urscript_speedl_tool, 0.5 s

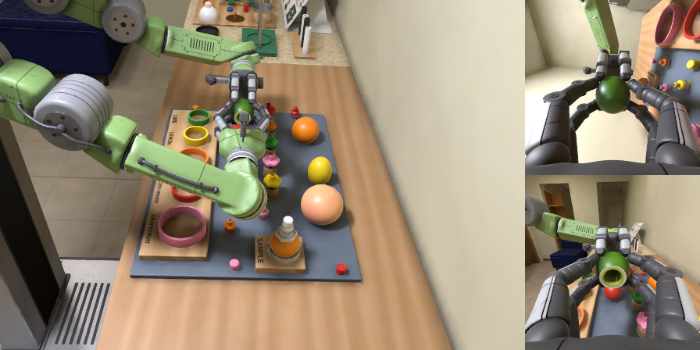R -11 542 829, -3 -3 100, 100 -1 3, 38, tips 18 -25 147, 18 29 147, -18 27 148, -18 -27 147. L -10 542 848, 3 0 -100, 0 100 0, 40, tips 18 29 146, 18 -27 146, -18 -26 146, -18 27 146. Base. Camera 1604, 4 65 76, 100 -6 0

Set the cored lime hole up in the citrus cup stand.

speedl(in_tool([-0.033, -0.036, 0.030, 0.00, -0.50, 0.01]), a=5) # right
rq_move(223) # right
set_thumb([0.000, 0.013, -0.004]) # right
set_index([0.000, -0.016, -0.004]) # right
set_middle([0.000, -0.021, -0.007]) # right
set_ring([0.000, 0.020, -0.006]) # right
speedl(in_tool([0.001, 0.006, -0.126, -0.19, -0.10, -0.10]), a=5) # left
rq_move(138) # left
set_thumb([0.000, 0.017, 0.000]) # left
set_index([0.000, -0.017, 0.000]) # left
set_middle([0.000, -0.020, 0.000]) # left
set_ring([0.000, 0.017, 0.000]) # left
set_base([0.000, 0.000, 0.000])
